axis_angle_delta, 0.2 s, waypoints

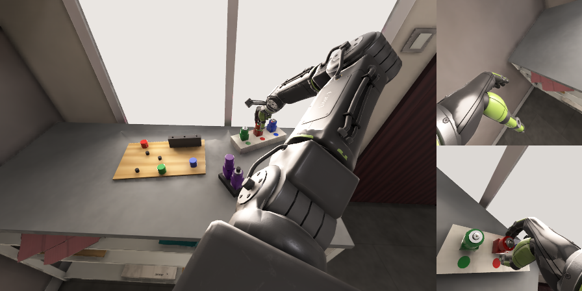R 203 -778 93, 0 -3 -100, 52 -85 2, 44, tips 15 17 124, 23 76 125, 7 77 125, -10 41 65, -21 39 59. L 580 110 231, 0 0 -100, -100 0 0, 96, tips 15 12 123, 21 -106 124, 4 -106 125, -13 -107 122, -28 -104 102. Base. Head -63 41. Camera 60 -78 570, 35 -67 -66, -89 -46 0

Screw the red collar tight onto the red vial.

right position: 0.1 0.0 0.0; rotation: -0.02 0.00 1.00 10.4; thumb: 0.0 0.0 0.0; index: 0.0 0.0 0.0; middle: 0.0 0.0 0.0; ring: 0.0 0.0 0.1; little: 0.0 0.0 0.0
left position: 0.0 0.0 0.0
base: 0.0 0.0 0.0
head: 0.1 0.0
